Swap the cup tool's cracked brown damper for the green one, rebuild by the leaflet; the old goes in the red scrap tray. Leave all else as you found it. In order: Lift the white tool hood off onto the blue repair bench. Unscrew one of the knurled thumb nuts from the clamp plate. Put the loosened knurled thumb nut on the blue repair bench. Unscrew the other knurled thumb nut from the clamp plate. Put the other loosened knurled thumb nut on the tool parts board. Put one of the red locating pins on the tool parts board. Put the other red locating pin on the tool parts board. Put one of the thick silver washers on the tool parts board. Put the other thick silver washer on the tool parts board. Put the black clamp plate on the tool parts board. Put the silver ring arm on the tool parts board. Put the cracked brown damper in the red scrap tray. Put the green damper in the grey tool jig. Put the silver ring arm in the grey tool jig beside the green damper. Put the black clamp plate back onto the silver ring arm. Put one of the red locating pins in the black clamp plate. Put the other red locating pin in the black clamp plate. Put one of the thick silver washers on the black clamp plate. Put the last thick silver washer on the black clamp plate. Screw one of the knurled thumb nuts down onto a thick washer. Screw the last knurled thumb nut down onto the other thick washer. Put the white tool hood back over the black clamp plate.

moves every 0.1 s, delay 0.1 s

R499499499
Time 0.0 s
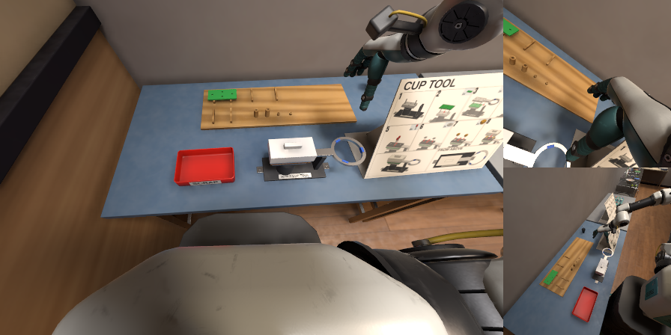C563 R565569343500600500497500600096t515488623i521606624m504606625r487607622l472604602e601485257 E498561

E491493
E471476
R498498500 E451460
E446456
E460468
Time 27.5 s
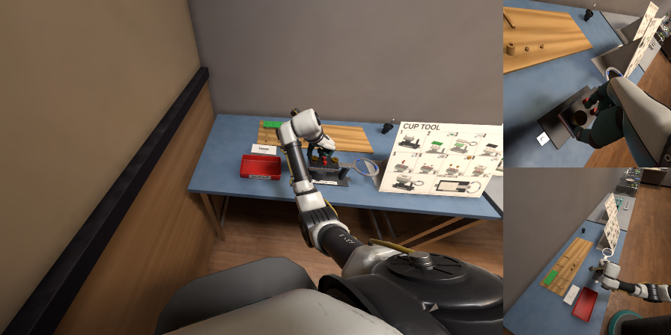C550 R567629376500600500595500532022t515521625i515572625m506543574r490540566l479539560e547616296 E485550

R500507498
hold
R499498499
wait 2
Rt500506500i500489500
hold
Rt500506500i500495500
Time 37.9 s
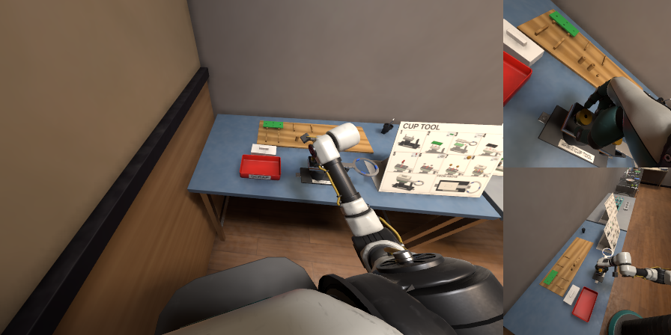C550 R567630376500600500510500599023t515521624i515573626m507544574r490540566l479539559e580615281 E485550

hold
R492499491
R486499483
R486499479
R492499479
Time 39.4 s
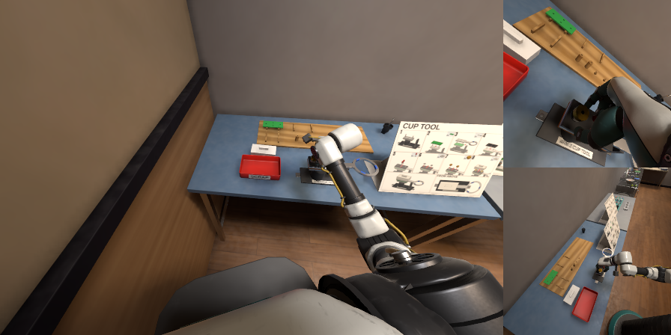C550 R567629376500600500521500598022t515521624i515572625m507544574r490540566l479539559e577616281 E485550

R499499499500552499500
R500499498500555499500
R500498499500555499500
R499498499500552499500
R500498499500534498500
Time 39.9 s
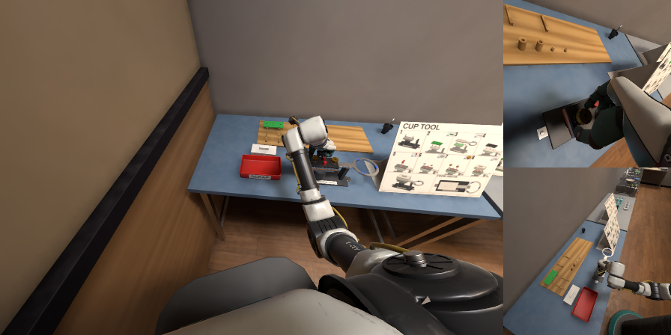C550 R567629376499600500590501544022t515521624i515572625m507544574r490540566l479539559e549617294 E485550

R500498498
R501498497500503499500
hold
hold
hold
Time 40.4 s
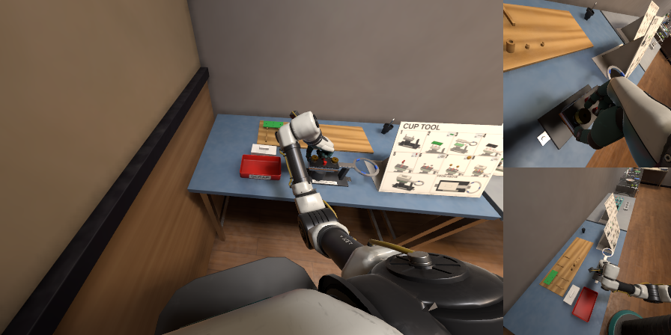C550 R567629376500600500595500532022t515521624i515572625m507544574r490540566l479539559e547616296 E485550

Rt500505500i500495500
hold
Ri500495500
Rt500504500i500495500
hold
Rt500503500i500500499
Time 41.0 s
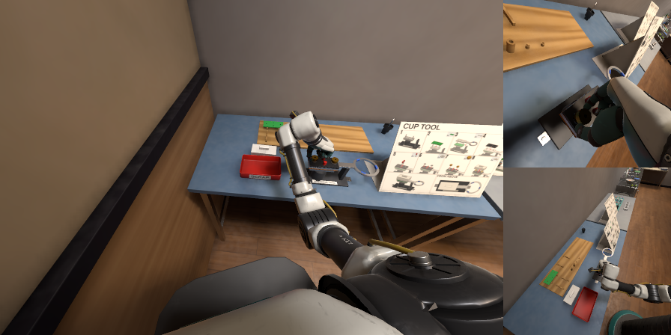C550 R567629376500600500595500532013t515527624i515566626m507544574r490540566l479539559e547616296 E485550

Ri500495499
Rt500507498i501490497m500500498r500501498l500500498
Rt501512497i502485496m500500497r500500497
Rt500512496i502485495m500500497r500500497l501500497
R499498499500497500500t501512497i502485496m500500497r500500497
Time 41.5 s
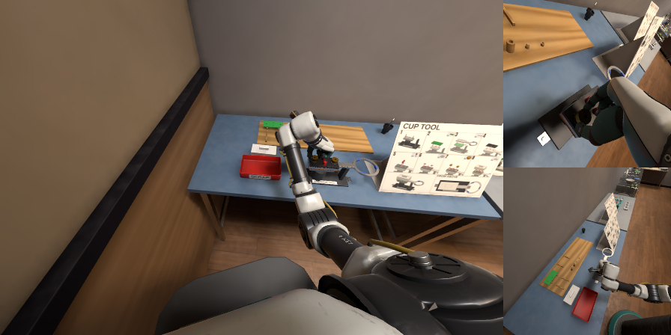C550 R567629376500600500595500532011t516529624i515565625m507544572r490540564l479539558e547616296 E485550

R499498499500479500500m500500497r500500497l501500498
R499498499500460501500m500500497r500500497l500500498
R500498499500449501500m500500497r500500497l500500498
R500498499500446500500
R499498499501446500500t501513496m500500497r500501497l500501498
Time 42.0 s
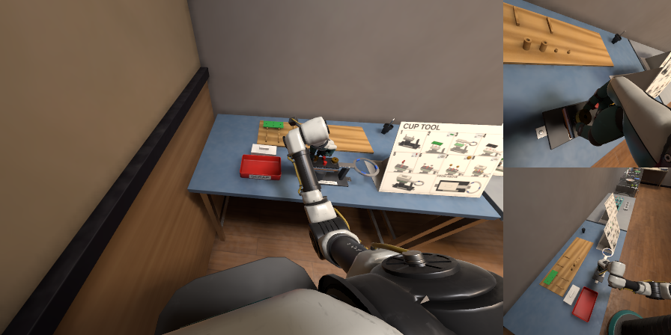C550 R567629377500600499564501577011t515528624i515564625m507544567r491540559l479540554e562619286 E485550

R498498499501447501500
R498498499500447501500m500500497l500501498
R499498499500447501500r499501499
R499498499500447501500
R499498499499448501500
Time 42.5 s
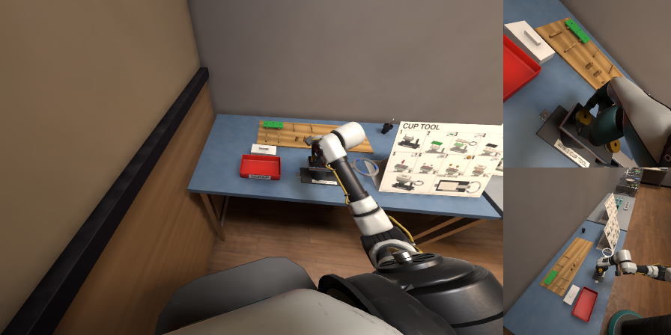C550 R567630376501600500476500597011t515528624i515564625m507544563r490541557l479541552e592606280 E485550

R499498500499449501500m499501499r500502499l500501499
R499498500500450502500
R499497500500460502500
R499496500500471501500
R499496499500480500500
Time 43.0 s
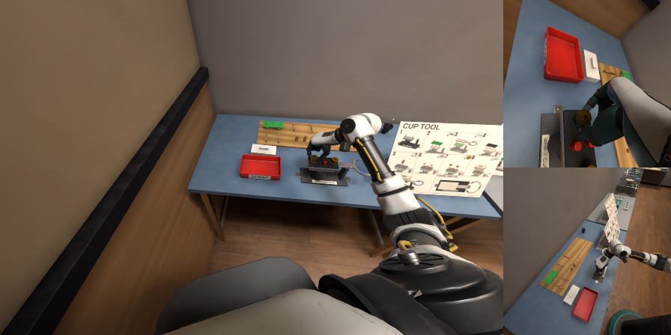C550 R566629376500600500414500551011t515528624i515564625m506545562r490543556l478542551e593598290 E485550

R499496499500482500500
R499496499500482500500
R499496499500483500500
R499497499500488500500
hold
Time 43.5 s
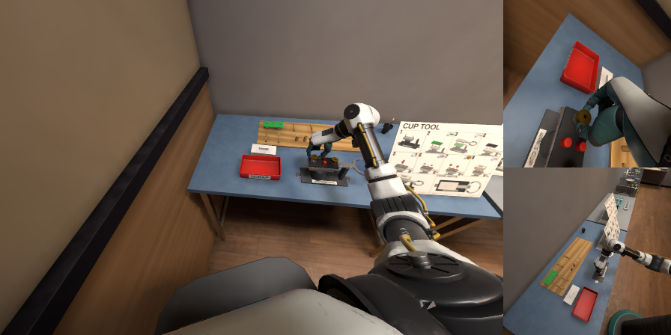C550 R566628376500600500402500522012t515528624i515564625m506545562r490543556l478542551e588597297 E485550

hold
hold
hold
hold
R500498498
hold
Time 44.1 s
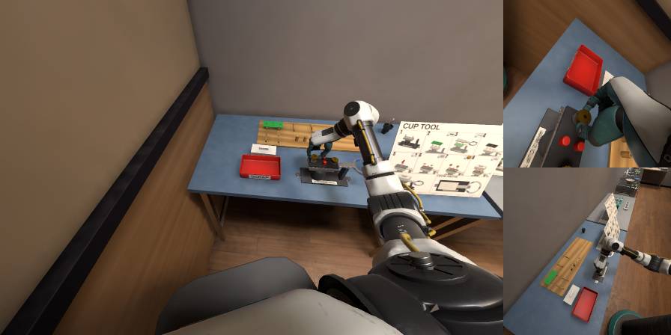C550 R566628376500600500402500519012t515528624i515564625m506545562r490543556l478542551e588597298 E485550

hold
hold
R498488501500502500500
R496481504500506500500
R493485511500515500500
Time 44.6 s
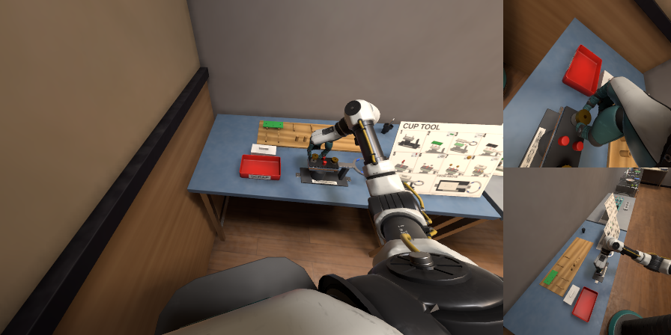C550 R566625377500600500403500523012t515528624i515564625m506545562r490543556l478542551e588596298 E485550

R490497517500523500500t500512497i502488496
R487505521500528500500
R486508523500529499500
R486509523501530499500
R486510523501530500500
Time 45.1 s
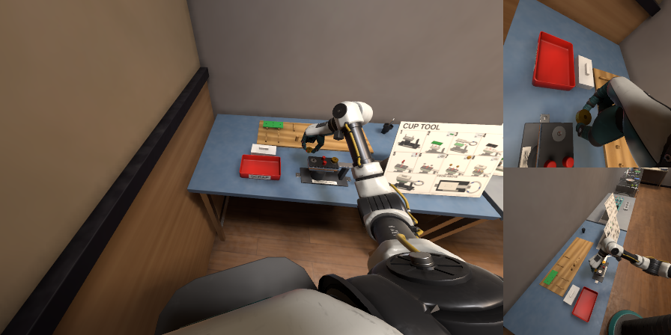C550 R560627388500600499423501564012t515528624i515564625m506545562r490543556l478542551e580602299 E485550

R486515522501530500500
R486520523501530499500
R487525523501530499500
R487527523500530499500
R487530523500530499500
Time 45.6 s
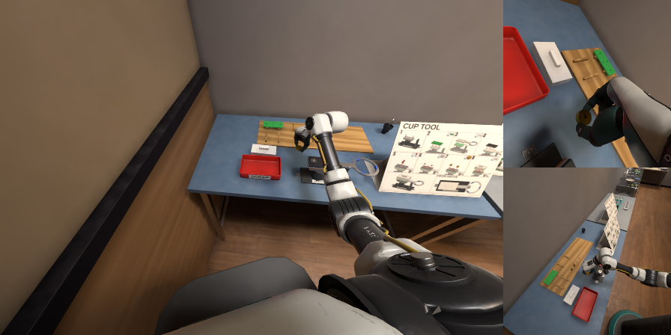C550 R554638400499600499465501594012t515528624i515564625m506545562r490543556l478542551e563609301 E485550

R486530523501530499500
R487531521501529499500
R488530519501526499500
R492528512501517499500t502513497i502488497
R495523505501508499500
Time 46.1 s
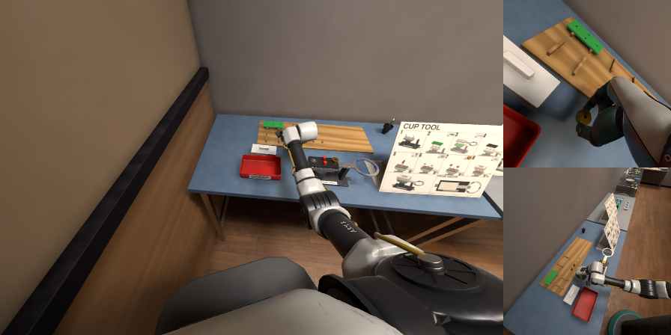C550 R549654410499600499508501600012t515528624i515564625m506545562r490543556l478542551e546607306 E485550

R499514500
hold
hold
hold
hold
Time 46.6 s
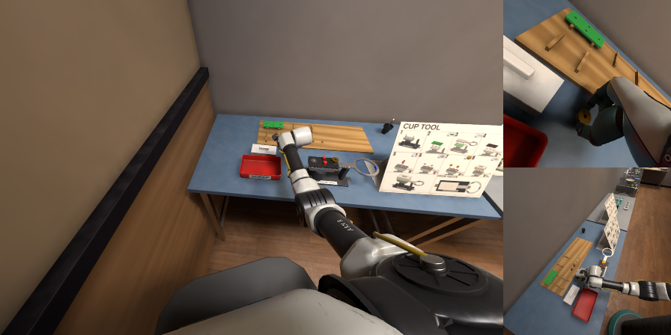C550 R549658411500600500510500599011t516528624i516564626m506545562r490543556l478542551e544607307 E485550

R499499499500501500500t501506499i501494499
Rt500501500i500500501
Rt500498500i500502500
R499497498t500496500i500504500
R499487498t500493500i500507499m500500502r500499502l500499501
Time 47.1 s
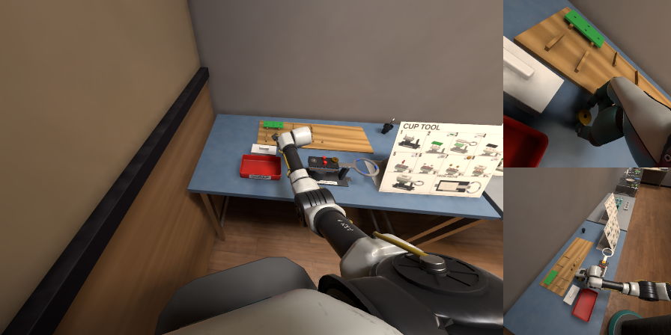C550 R549658411500600500511500599015t515526624i516567626m506545562r490543556l478542551e544607307 E485550

R500475496t500495500m500499506r500497503l501498505
R501465486500505499500t500498500r500498506l500499504
R502462473500510499500i500501500m500500506r500499504l501498504
R502462462500514500500m500500506l500499504
R503465455500516500500r500500502l501499504
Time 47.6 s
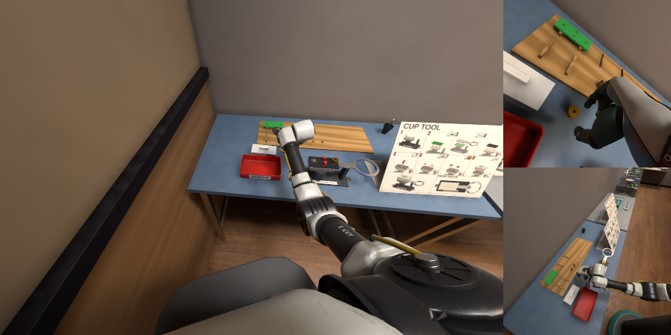C550 R550643402500600501523499597022t515522624i516573625m506544571r490540562l479539557e546613299 E485550

R503468451499518500500r500500502l500500502
R503471450499519500500m500500501r500500502l500500502
R503473448499520500500r500500502
R503475447499520500500m500500501r500500502
R504475449499519500500
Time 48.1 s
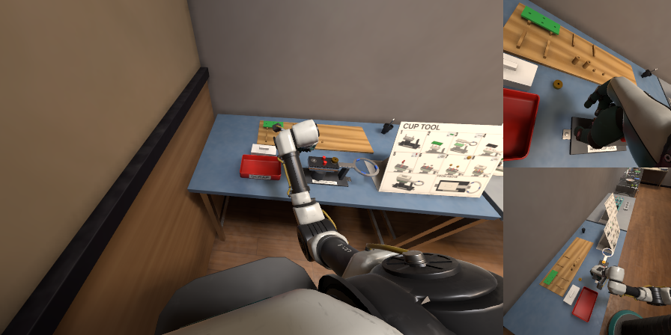C550 R552629377500600501553499585022t515522624i516573625m506544574r490540565l478539560e545621287 E485550

R503476452499518500500r500500501
R502481461499515500500
R501487471499511500500
R501492484499506500500
hold
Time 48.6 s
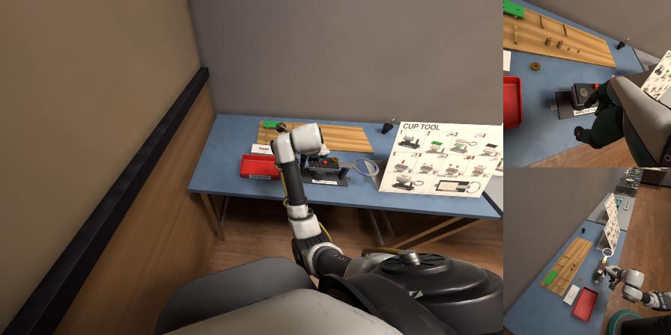C550 R554621360500600501570500571022t515522624i516573625m506544574r490540566l478539560e542624282 E485550

hold
hold
hold
B503498497
B511493487
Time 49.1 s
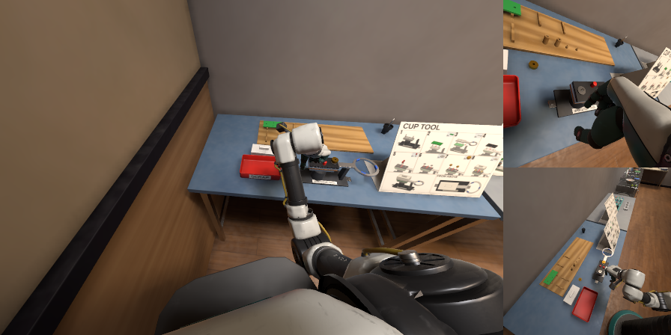C550 R554621361500600500570500571022t515522624i516573625m506544574r490540566l478539560e542624283 E485550

B522486475
B531480465
B536476459
R500501504 B536475458
B533477462
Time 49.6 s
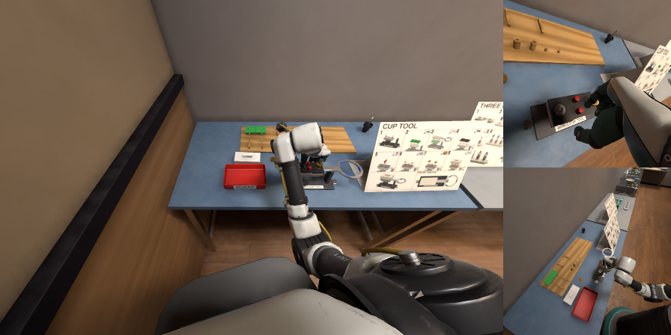C550 R554621360500600500570500571022t515522624i516573625m506544574r490540566l478539560e542624281 E485550

B525483471
B514490482
hold
hold
hold
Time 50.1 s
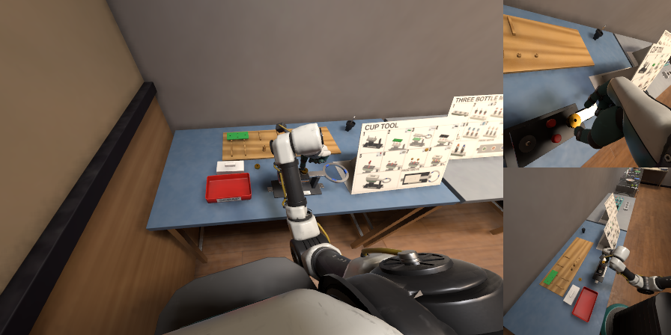C550 R553621359500600500571500571022t515522624i516573625m506544574r490540566l478539560e540624281 E485550

hold
hold
hold
hold
hold
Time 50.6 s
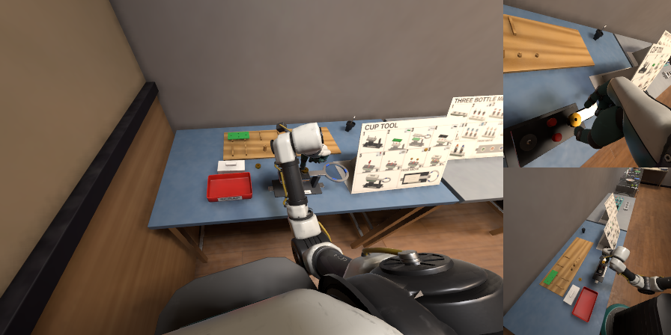C550 R554621360500600500570500571022t515522624i516573625m506544574r490540566l478539560e541624282 E485550

hold
R499498499500505500500
R500499500500510500500
R500500500500515500500
R499501500500517499500
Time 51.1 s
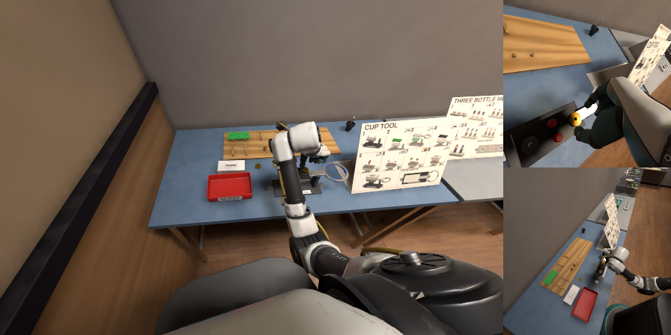C550 R554621361500600500578500562022t515522624i516573625m506544574r490540566l478539560e539623284 E485550

R499506499500514499500
R499509499500509500500
R500507499
hold
hold
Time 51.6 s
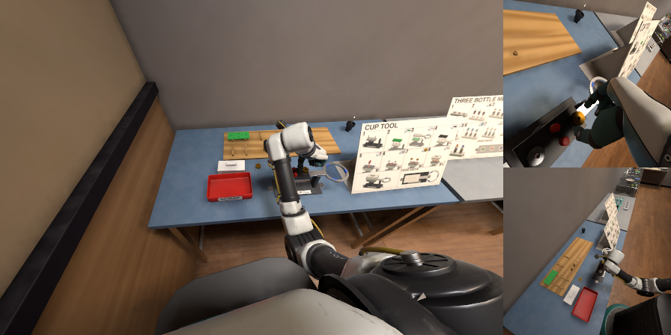C550 R554625361500600500587500550022t515522624i516573625m506544574r490540566l478539560e537623284 E485550

hold
R499505499
R500511498
R500514498
R500511499
R500506499
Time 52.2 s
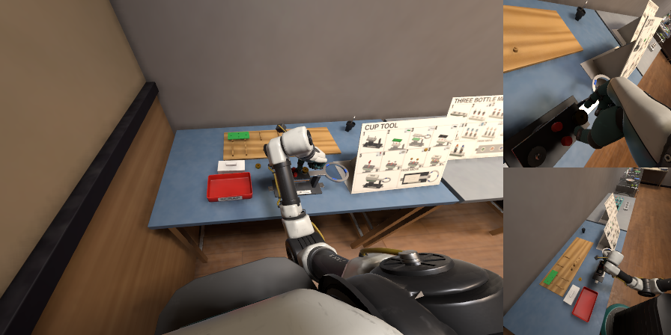C550 R554629361500600500586500550022t515522624i516573625m506544574r490540566l478539560e538624281 E485550

hold
hold
hold
Rt500511500i500488500
Rt500506499i500494499l501500499
Rt500503500i500497500l501500500
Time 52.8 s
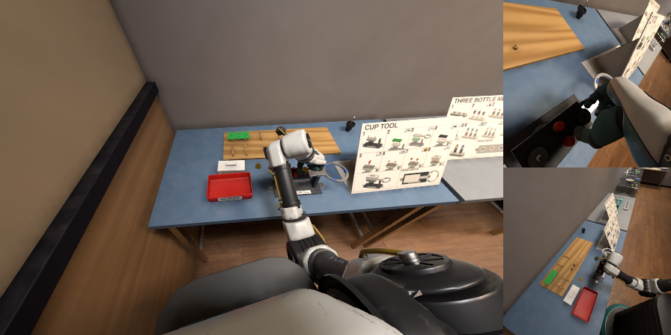C550 R554631360500600500586500550014t515527624i516567626m506544574r490540566l478539560e538625280 E485550

Rt500503499i500495499
Rt501513497i502485496m500500498r500500498l500501498
Rt502522493i503477492m500500497r500500497l500500497
R499499499500496500500t502525492i504475491m500500497r500500497l501500497
R499498499500489499500m500500497r500500497l501500497
R499498500500478500500m500500497r500500497
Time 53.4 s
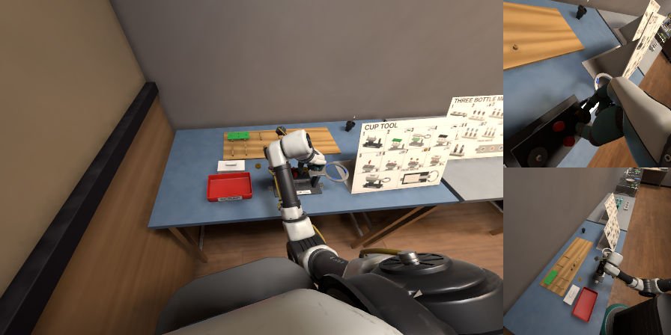C550 R554631360500600500585500553011t515528624i516564625m506544571r490540563l479539557e539625279 E485550

R499498500500468500500t502521493i502480492m500500497r500500497l500500498
R499499500500460500500t502513496i500487496m500500497r500500497l500500498
R499499500500452500500t502510497i500490497m500500497l500500498
R499499501500449500500t502512497i501489497m500500497r500501497l500501498
R499498500500449501500t501515496i502486496m500500497
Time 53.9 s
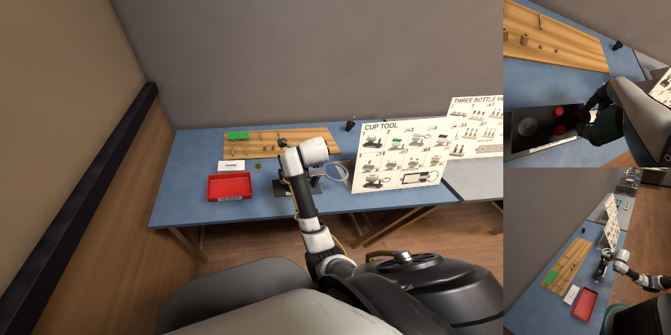C550 R555631361501600500535500594011t516528624i515564625m506544566r491540558l479539553e562626272 E485550

R498498500500449501500t501518495i503484495l500501499
R498499500500449501500t501520494i503482494m500501498r499501499l500501499
R497499500499449501500t501523492i504478491
R497499500499450501500t501524492i504476491r499502499l500501499
R498498500499450501500
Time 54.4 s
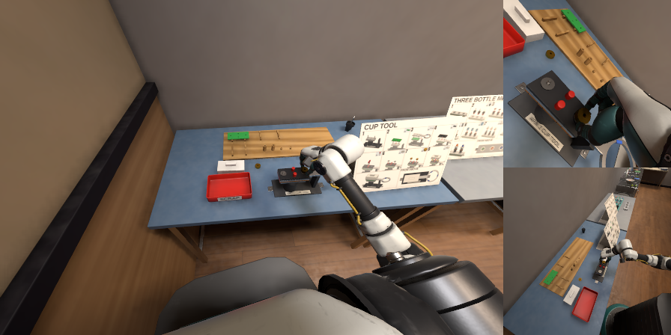C550 R554631361502600500449501586011t515529624i515564625m506545563r490542556l478541551e598605272 E485550

R498498500499450502500
R498499499499450501500
R498498499500457501500
R498498499500475501500t503521493i504478492
Rt502519494i503481493
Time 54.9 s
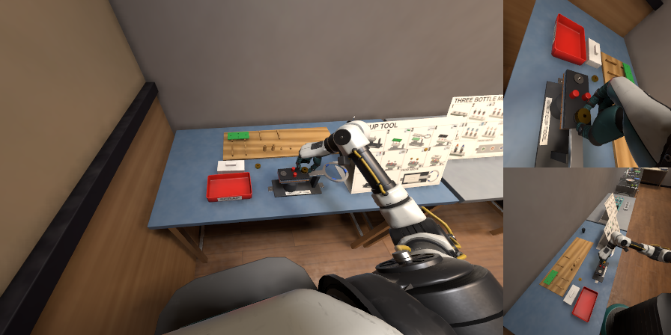C550 R553631361501600500403500523011t515529624i515564625m506545563r490543556l478542551e596601283 E485550

Rt502515495i503485495
R499498498500500500500t502518494i503482494
Rt502520493i503480493
Rt502518495i503483494
Rt501507498i501493498
R499498498500501500500t500499500i500501500
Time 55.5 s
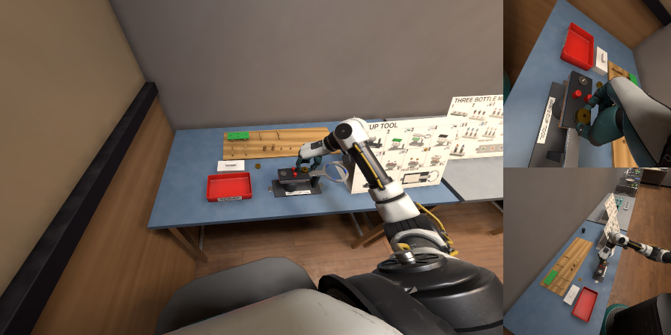C550 R553631361500600500402500520011t515528624i515564625m506545563r490543556l478542551e595601284 E485550

R499498498500502500500t500497500i500503500
R499499498500504499500t500495500i500505500
R499499499500517499500t500494500i500507500m500500502r500499502l500499501
R500499499500533500500i500505500m500498507r500498506l501498505
R500498499500542500500t500498500i500502500m500499508r500499504l500499504
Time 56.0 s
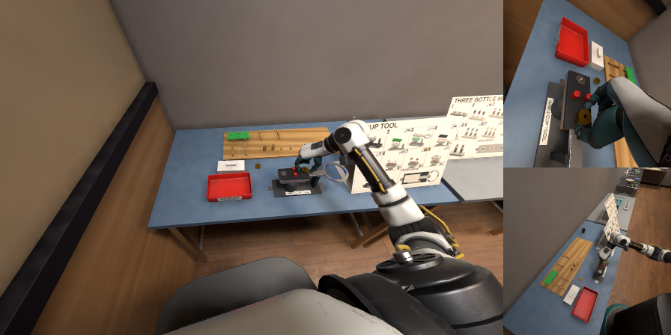C550 R554631361501600500409501542022t515521624i515572625m506544566r490541558l478541553e600600279 E485550

R499498499501545500500m500499507r500499503l501498504
R498498499501545500500m500500505r501498504l501499504
R498498500501545500500m500500502l501499504
R498498500501545499500m500500502r500500502l500500502
R498499499500544499500r500500502l500500501
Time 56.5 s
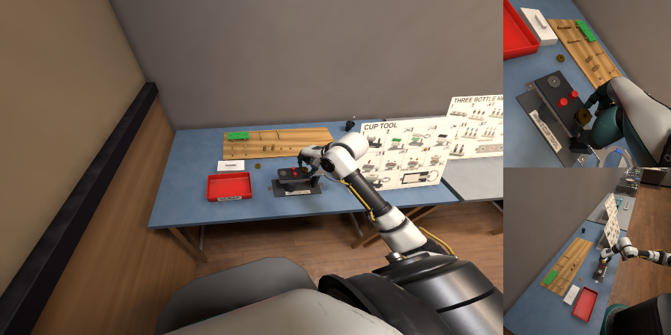C550 R554630361500600500465500594022t515521624i515572625m506543573r490539564l479539559e592611270 E485550

R493499491500530499500r500501501
R489500482500513499500r500501501
R491501478
R496500478
R506500480i500493499
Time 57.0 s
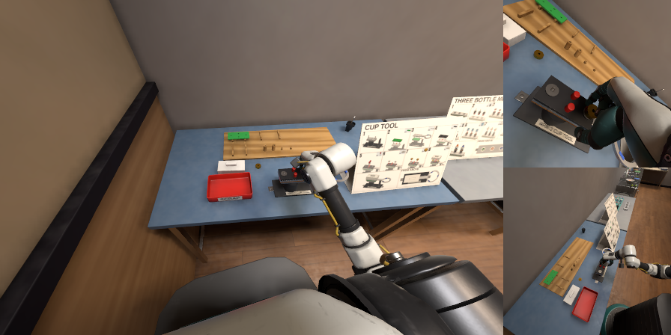C550 R551630354500600501491499600026t515521624i515580626m506543574r490540566l479539559e579621264 E485550

R515500484i500489499
R522500494i499488499
R525500505i496490499
R517501516
R502500522i498503500
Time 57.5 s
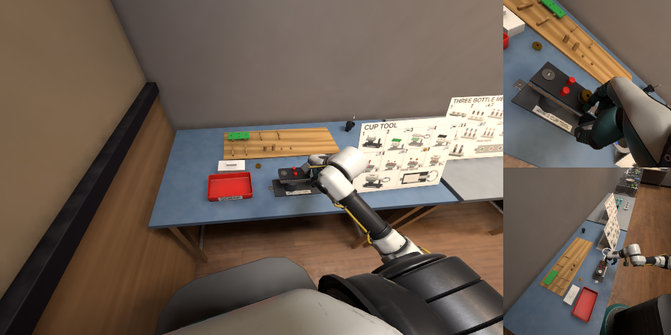C550 R559631354500600501491499600019t515521624i515566625m506543574r490540566l479539559e597609263 E485550

R487499518i499505500
R479498510i500505500
R478498500500500500500i500505501
R480498492i501499500
R488499485i502495500
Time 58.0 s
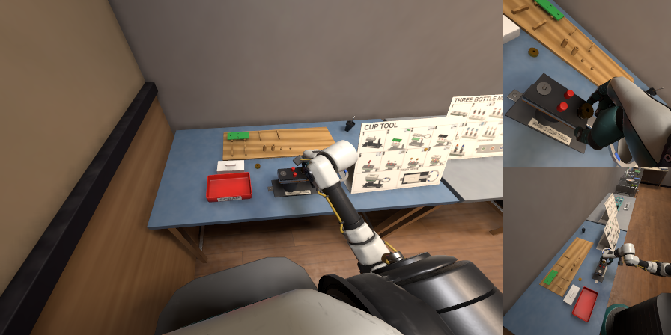C550 R552630357500600500491500600025t515521624i514579626m506543574r490540566l479539559e579621266 E485550

R496499481i502492499
R507499481i501491499
R516499484i500490499
R522499494i499490499
R524499506i497495499
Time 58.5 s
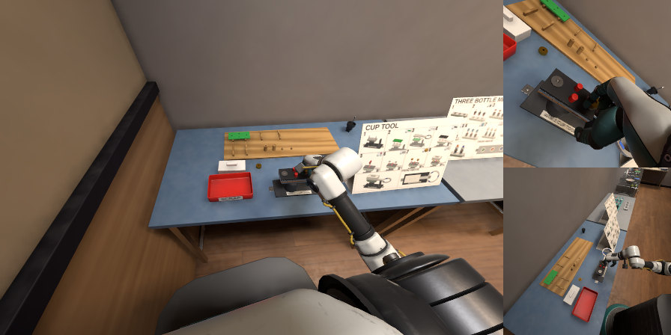C550 R556630351500600501490499600019t515521624i517566624m506543574r490540566l479539559e594613261 E485550

R514500516i498502500
R501500521i498504501
R487499517i499505501
R480498510i499505501
R478498500i500505500
